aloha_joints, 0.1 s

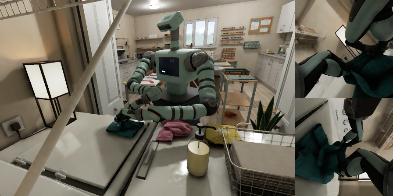R joints 61 1 -69 82 51 -152 117, 475 28 94, 31 -62 -72, 94 10 31, 0, tips 11 30 105, 17 41 105, 2 43 107. L joints 35 35 -34 87 105 -29 -35, 556 67 94, 31 -61 -73, -52 53 -67, 0, tips 12 -33 106, 19 -44 106, 5 -44 106. Torso joints 342. Base. Camera 886 690 470, -61 -71 -35, -75 66 -6
[0.608, 0.613, -0.590, 1.518, 1.828, -0.506, -0.615, 0.00, 0.012, -0.033, 0.106, 0.019, -0.044, 0.106, 0.005, -0.044, 0.106, 1.067, 0.012, -1.200, 1.435, 0.895, -2.661, 2.041, 0.00, 0.011, 0.030, 0.105, 0.017, 0.041, 0.105, 0.002, 0.043, 0.107, 0.342, 0.000, 0.000, 0.000]

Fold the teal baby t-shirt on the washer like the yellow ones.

[0.557, 0.590, -0.533, 1.514, 1.905, -0.536, -0.718, 0.00, 0.015, -0.059, 0.094, 0.016, -0.025, 0.097, 0.004, -0.036, 0.102, 1.070, -0.019, -1.226, 1.397, 0.876, -2.663, 2.041, 0.00, 0.016, 0.057, 0.094, 0.016, 0.026, 0.098, 0.004, 0.032, 0.101, 0.342, 0.000, 0.000, 0.000]
